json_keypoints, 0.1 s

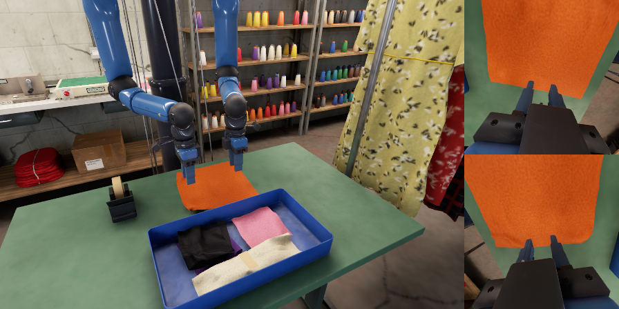R 389 -67 55, 1 0 -100, 100 2 1, 36. L 390 110 57, 1 0 -100, -100 3 -1, 32. Base. Camera 1112 -232 548, -79 36 -49, 42 91 -1
{"right": {"points": [388.4, -67.4, 174.9, 361.5, -67.9, 54.7, 417.1, -66.9, 55.1]}, "left": {"points": [389.1, 110.2, 177.1, 363.7, 111.2, 56.9, 416.1, 109.4, 57.3]}, "base": [0.0, 0.0, 0.000]}

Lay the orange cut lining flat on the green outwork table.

{"right": {"points": [391.8, -67.5, 172.2, 363.9, -66.7, 52.3, 419.5, -68.5, 52.2]}, "left": {"points": [395.0, 108.7, 173.2, 369.0, 109.7, 53.2, 421.4, 107.9, 53.3]}, "base": [0.0, 0.1, 0.000]}
